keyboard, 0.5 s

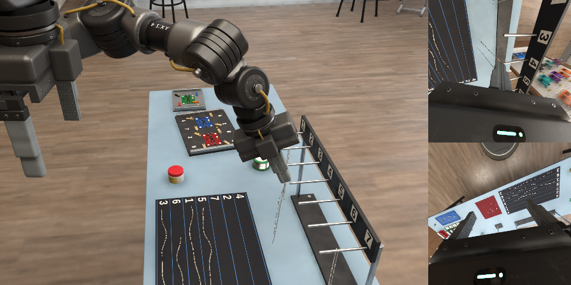R -192 263 418, 0 100 0, 5 0 100, 110. L 131 502 648, 42 91 -2, 91 -42 -6, 0. Camera 1602, -1 55 84, 100 1 0

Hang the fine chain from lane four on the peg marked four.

L> d36 w4 z10
